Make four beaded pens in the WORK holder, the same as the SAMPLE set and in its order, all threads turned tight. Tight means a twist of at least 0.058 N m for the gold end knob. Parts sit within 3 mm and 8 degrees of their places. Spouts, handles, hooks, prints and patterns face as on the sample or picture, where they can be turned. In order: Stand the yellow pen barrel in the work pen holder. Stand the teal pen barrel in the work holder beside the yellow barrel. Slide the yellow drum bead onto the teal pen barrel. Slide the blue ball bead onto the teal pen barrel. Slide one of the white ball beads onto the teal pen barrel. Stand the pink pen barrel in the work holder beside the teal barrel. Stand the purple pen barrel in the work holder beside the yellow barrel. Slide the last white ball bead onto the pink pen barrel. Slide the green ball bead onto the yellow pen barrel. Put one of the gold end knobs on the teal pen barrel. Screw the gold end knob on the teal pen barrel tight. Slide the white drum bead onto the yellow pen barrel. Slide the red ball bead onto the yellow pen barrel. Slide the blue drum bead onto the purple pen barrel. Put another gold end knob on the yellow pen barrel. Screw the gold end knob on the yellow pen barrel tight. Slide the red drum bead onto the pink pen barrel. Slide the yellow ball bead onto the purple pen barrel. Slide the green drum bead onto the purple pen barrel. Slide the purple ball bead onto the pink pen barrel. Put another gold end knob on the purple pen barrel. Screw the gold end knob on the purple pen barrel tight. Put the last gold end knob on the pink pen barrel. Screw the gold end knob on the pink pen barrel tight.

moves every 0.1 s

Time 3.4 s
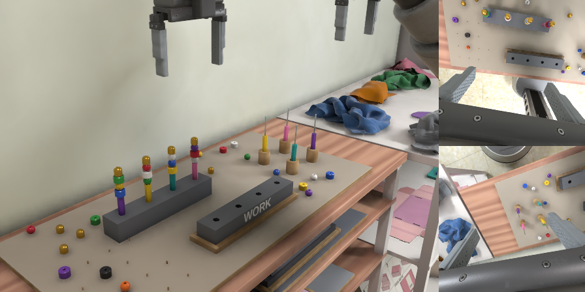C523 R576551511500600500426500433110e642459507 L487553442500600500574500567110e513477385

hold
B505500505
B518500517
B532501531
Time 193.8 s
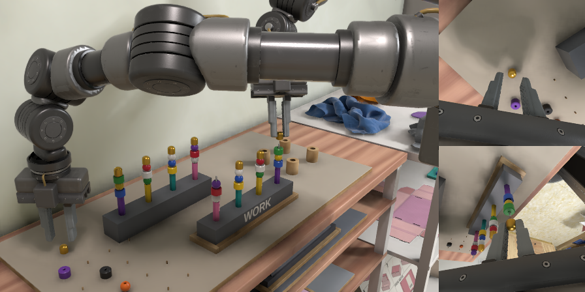C523 R531596472502591458600500505014e583515534 L428626426500600500600500496029e482537401

R500506500
R500506500
R500505500
R500505500
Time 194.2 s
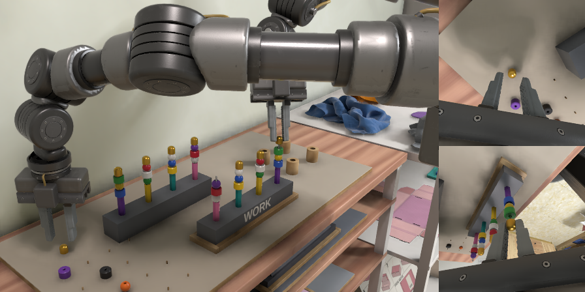C523 R531598472502590457600500505014e583517534 L428626426500600500600500496029e482537401

R501505500
R501505500
R501503500
hold
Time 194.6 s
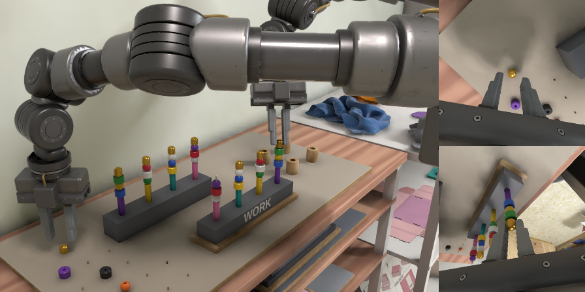C523 R531600472502590457600500505014e582518534 L428626426500600500600500496029e482537401

hold
R500500500500500500510
R500500500500500500509
hold
hold
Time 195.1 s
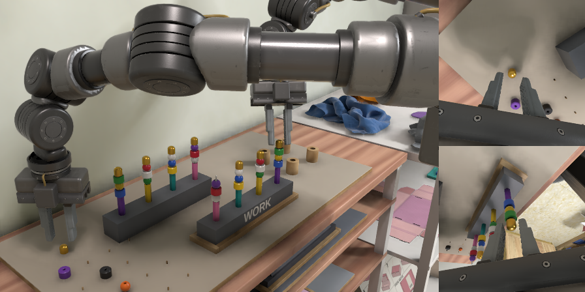C523 R531600472502591458600500505023e582518534 L428626426500600500600500496029e482537401

hold
R500501500505500500500
R500501501511500501500
R500501500514500501500
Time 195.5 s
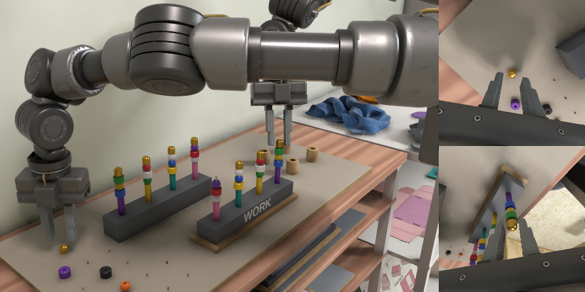C523 R531601472501594467600500505023e581516530 L428626426500600500600500496029e482537401

R501501500514500501500
R500501502515500501500
R501501503515500501500
R500501502515500501500
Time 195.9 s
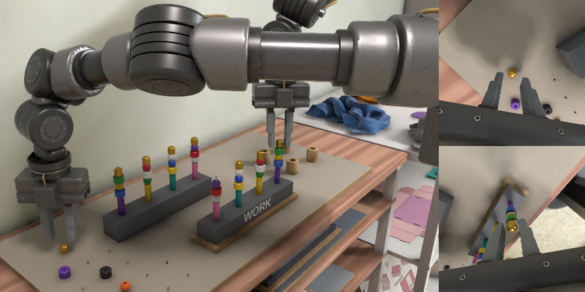C523 R531601473501599488600500505023e578510518 L428626426500600500600500496029e482537401

R500500501515500501500
R500500501511500501500
hold
hold
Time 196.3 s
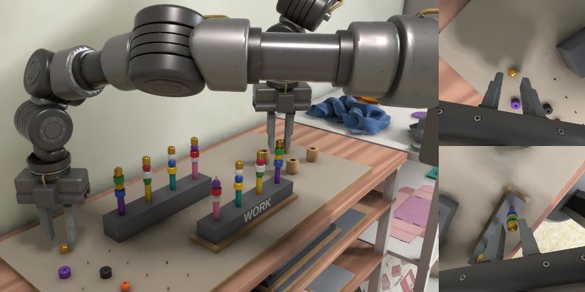C523 R531601473500600501600500505023e576507509 L428626426500600500600500496029e482537401

hold
R501500500499503500486
R501500499499507500500
R501500499500518500500
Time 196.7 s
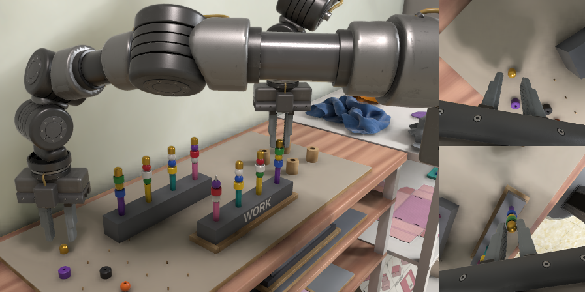C523 R531601473500600500600500497014e576508510 L428626426500600500600500496029e482537401

R501500500500529500500
R501500500500537500500
R500500501500542500500
R500500500500545499494
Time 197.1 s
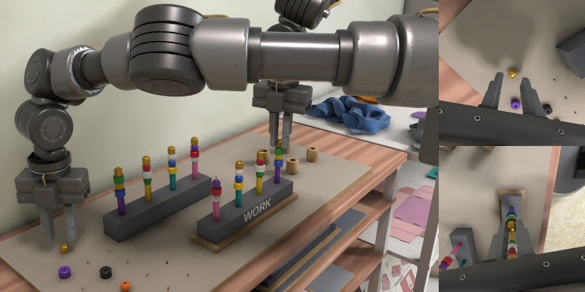C523 R531601473500600499582500443014e575512512 L428626426500600500600500496029e482537401

R501500500500545499500e499504501
R501500500500545500500
R501500500500545500500e500498499
R501500500500546499500
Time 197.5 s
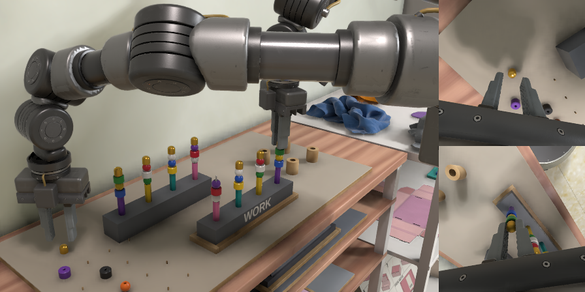C523 R531601473500600500529500404014e575513513 L428626426500600500600500496029e482537401

R501500500500543499510
R500500500500531500509
hold
R500499500500485500500e502492497
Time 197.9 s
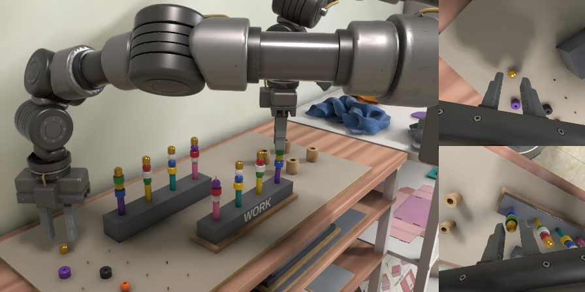C523 R531601473500600499496499400023e575516514 L428626426500600500600500496029e482537401

R501499500500459500500
R501499500500447500500
R501500500500445500500
R500500500500446500500e504485494
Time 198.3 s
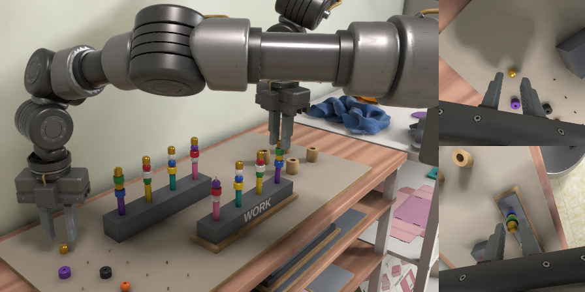C523 R531601473500600500566500425023e576511511 L428626426500600500600500496029e482537401

R500500500500445500500e503489495
R500500500500445501500e501495498
R501500500500445501500e500500501
R500499501500446500500e500501501
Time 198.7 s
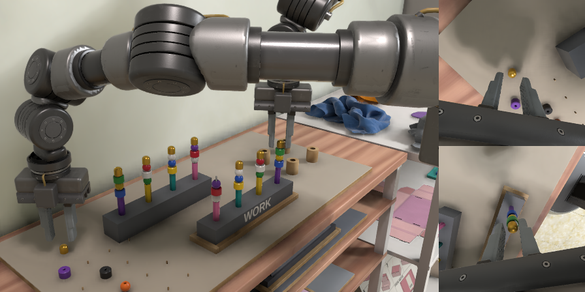C523 R531601473500600500600500497023e576508510 L428626426500600500600500496029e482537401

R500500501500445500500
R500500500500446500500e500500500
R501500500500445501500
R500500500500445501500e500501501
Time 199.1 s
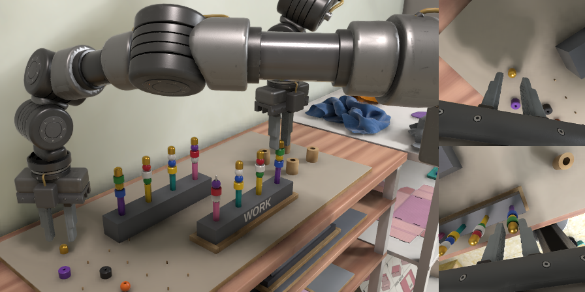C523 R531601473500600500571500570023e576507510 L428626426500600500600500496029e482537401

R500499501500446500500e500502501
R500499500500445500500e500501501
R500500500500445500500e500501501
R500500500500445500500e500501501
